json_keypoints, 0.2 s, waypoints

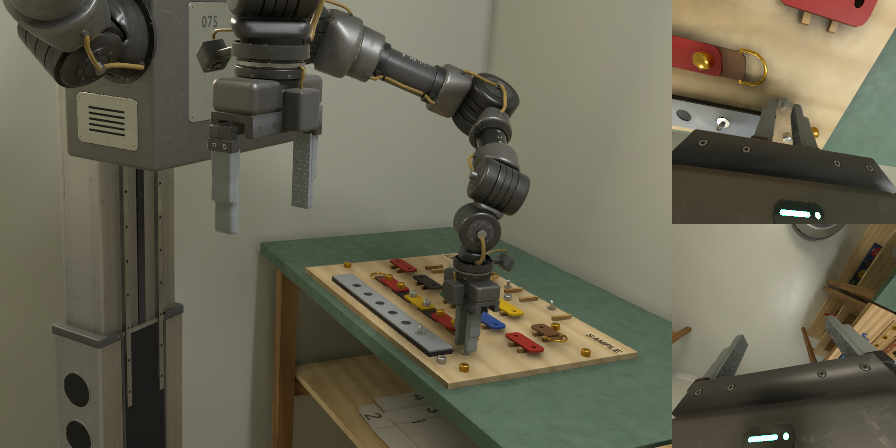R 485 -407 425, 0 0 -100, 0 100 0, 110. L 428 287 36, 0 0 -100, 82 -57 0, 21. Base. Camera 941 -1050 627, -49 83 -27, 85 52 5
{"right": {"points": [485.3, -406.7, 544.7, 485.2, -471.7, 424.7, 485.3, -341.7, 424.7]}, "left": {"points": [427.9, 287.1, 156.0, 444.7, 275.1, 36.0, 410.6, 298.6, 36.1]}, "base": [0.0, 0.0, 0.000]}

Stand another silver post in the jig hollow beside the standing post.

{"right": {"points": [485.4, -406.7, 544.7, 485.4, -471.7, 424.7, 485.5, -341.7, 424.7]}, "left": {"points": [428.2, 287.6, 149.8, 445.2, 275.6, 29.9, 411.1, 299.1, 29.8]}}
